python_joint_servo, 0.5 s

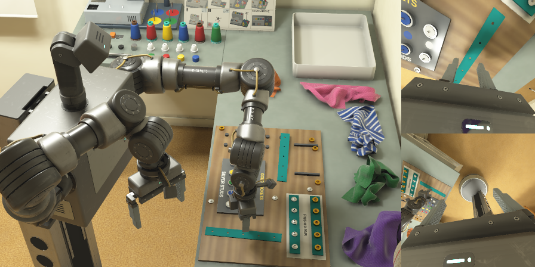R joints 153 31 -112 122 -73 52 -151, 372 -212 456, 0 0 -100, -50 -86 0, 110. L joints 94 17 -114 105 -67 -2 26, 473 132 63, 0 0 -100, 48 -88 0, 44. Torso joints 746. Base. Camera 790 -994 1452, -28 70 -66, 94 35 -3
right.servo_j([2.678, 0.541, -1.946, 2.131, -1.268, 0.908, -2.635])
right.gripper.move(0.110)
left.servo_j([1.634, 0.296, -1.993, 1.840, -1.168, -0.044, 0.454])
left.gripper.move(0.044)
torso.move(0.746)
base.move(0.000, 0.000, 0.000)

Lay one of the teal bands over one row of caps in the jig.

right.servo_j([2.678, 0.542, -1.947, 2.131, -1.269, 0.908, -2.636])
left.servo_j([1.627, 0.268, -2.020, 1.816, -1.138, -0.046, 0.164])
